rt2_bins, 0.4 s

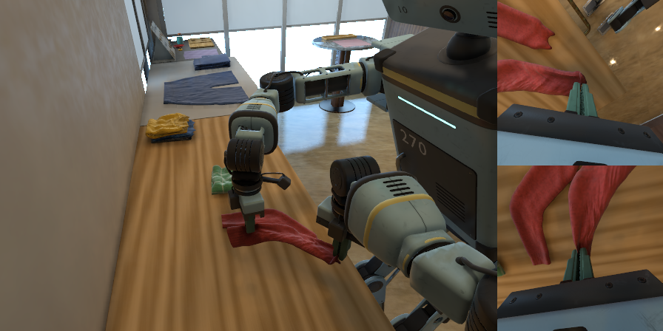R 538 -40 900, -1 0 -100, -1 100 0, 3. L 364 97 903, 0 0 -100, -56 83 0, 3. Base. Camera 652 506 1445, -18 -82 -55, -97 24 -4

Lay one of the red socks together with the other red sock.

0 126 85 127 129 127 117 247 130 91 125 128 127 119 247 128 128 128
